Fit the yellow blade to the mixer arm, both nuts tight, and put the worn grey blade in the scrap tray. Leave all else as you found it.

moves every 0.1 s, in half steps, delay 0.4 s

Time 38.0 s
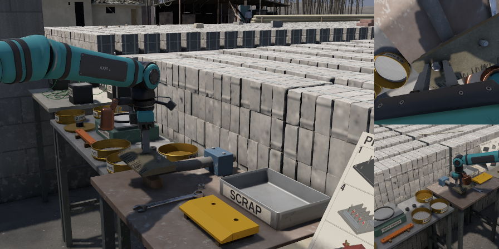C514 R468602566500600500499500400028

R500496498500654500500
R500498498500654500500
R500498498500654500500
R498496496500654498500
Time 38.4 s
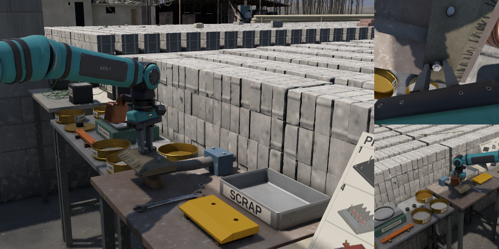C514 R468602566500600500425500434028

R498496496500654498500
R498496498500654498500
R500498498502656500500
R500498498502656500500
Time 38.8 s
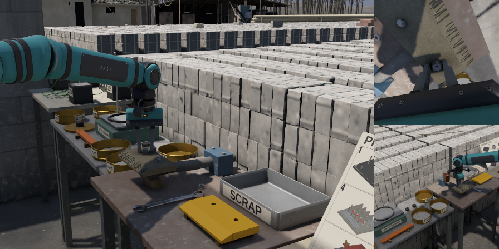C514 R468602566499600500401500511028

R500498498500654500500
R498496498500654500500
R498496498500654500500
R498496498500654498500
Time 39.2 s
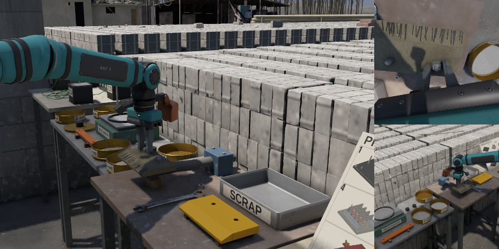C514 R468602566500600500442500581028

R500496496498654500500
R500498498498654500500
R500498498500654500500
R500498498500646500500
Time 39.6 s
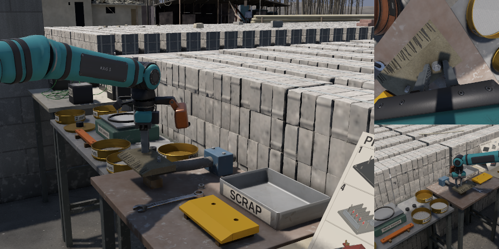C514 R468602566500600500531500595028

R498496498500632500500
R500496498500592500500
R500496498500552500500
hold
